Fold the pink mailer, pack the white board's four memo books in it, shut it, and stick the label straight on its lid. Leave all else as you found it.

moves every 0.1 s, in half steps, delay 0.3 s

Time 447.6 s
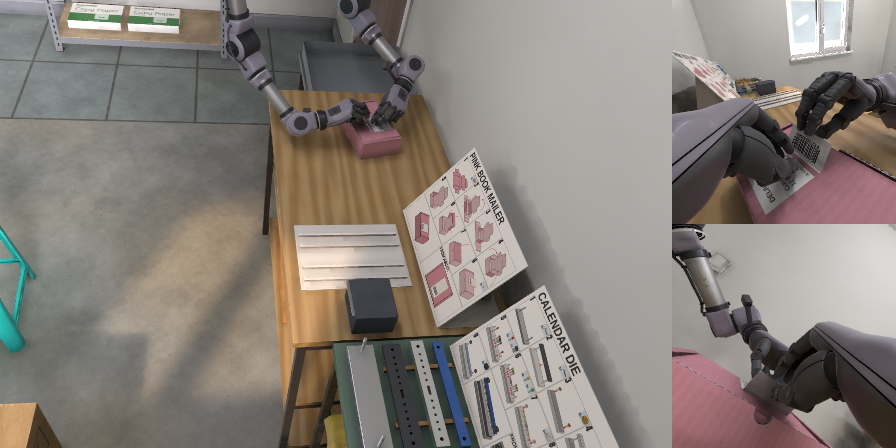C547 R565782634585547525545412514010t515535624i522559625m505560625r489540566l473538560e462743658 L577786638448581474497528596007t519463624i521441626m505442624r489460566l473462560e551729724

Lt496497499i500504499m500500501r500500499l500500499
Lt497494499i500504499m500501500r500500497l500500497
R497500500 L494520502
R494500499t500501500 Lr500500497l500500497
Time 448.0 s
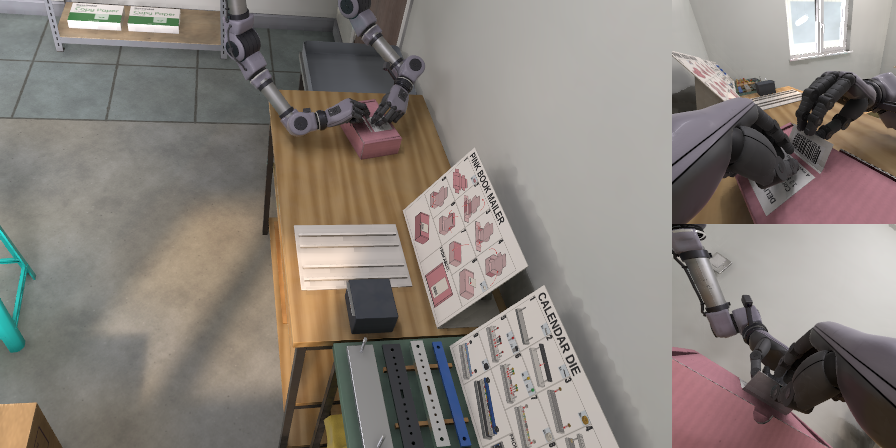C547 R565782634585547525545412514011t515534624i522559625m505560625r489540566l473538560e462743658 L577786638448581474497528596007t519464624i521442625m505442624r489460566l473462560e551729724

R492500496 Lr500499498l500499498
R492500496 Lr500499498
R492498496 Lr500499498l500499499
R492500496 Ll500500499
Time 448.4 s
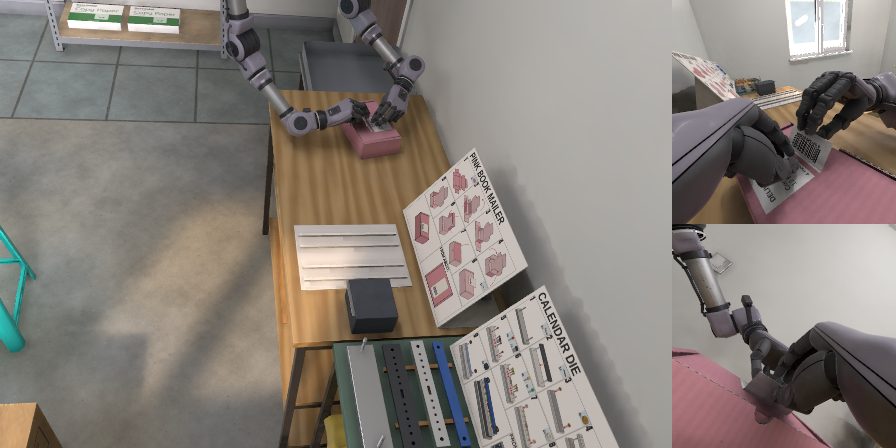C547 R564782634584547525545412514011t516533624i522559625m505560625r489540566l473538560e461743659 L577787638448581474497528596004t519463624i521446624m505441624r489460563l473462557e551729724

R495500496 Lr500500498l500500498
hold
Lt497496499r500499498
Lt497497499m500502500l500499499
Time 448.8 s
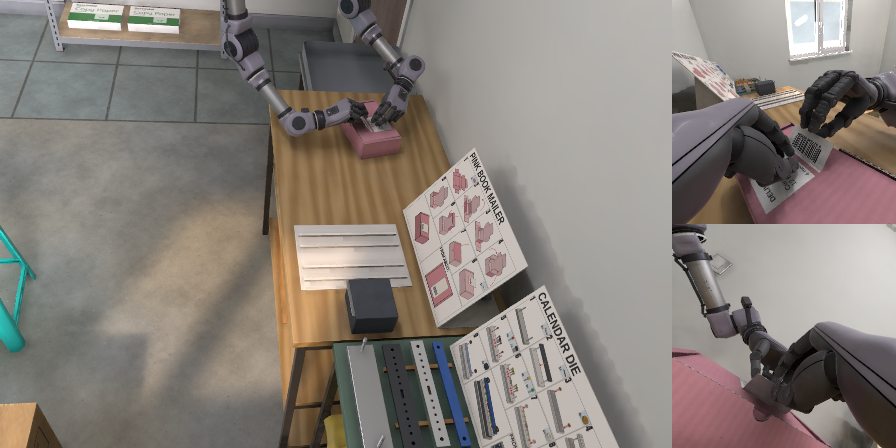C547 R563782633584547525545412514011t516534624i522559625m505560625r489540566l473538560e460743658 L577787638448581474497528596004t519463624i521446624m505441624r488459560l473461555e551729724

hold
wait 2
R496500498 Lt497496499
hold
hold
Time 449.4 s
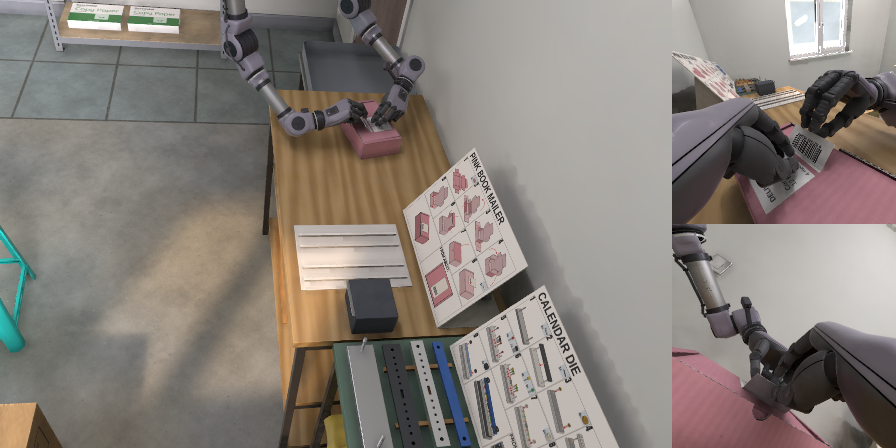C547 R563782633584547525545412514011t516534624i522559625m505560625r489540566l473538560e460743658 L577787638448581474497528596004t519463624i521446624m505441624r488458558l472460553e551729724

hold
R496500498
R493500498
R489500496
R488500494
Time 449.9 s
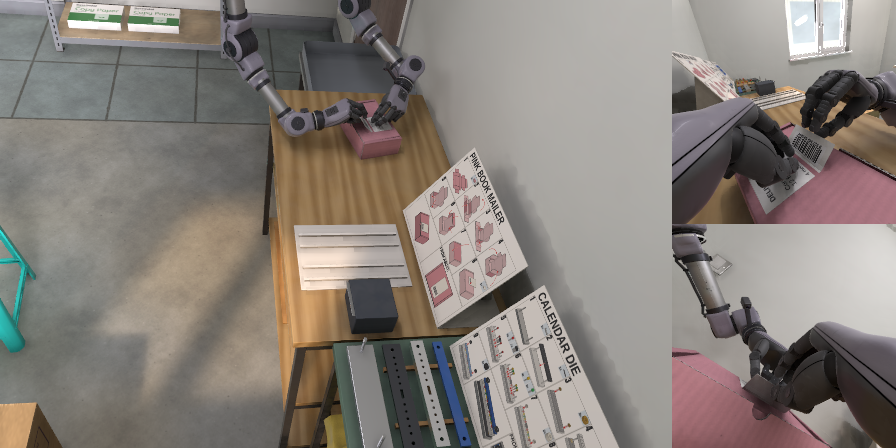C547 R563782633585547525545412514011t516534624i522559625m505560625r489540566l473538560e460743658 L577787638448581474497528596004t519463624i521446624m505441624r488458558l472460553e551729724

R488500494
R486500495
R485500494
R485502494
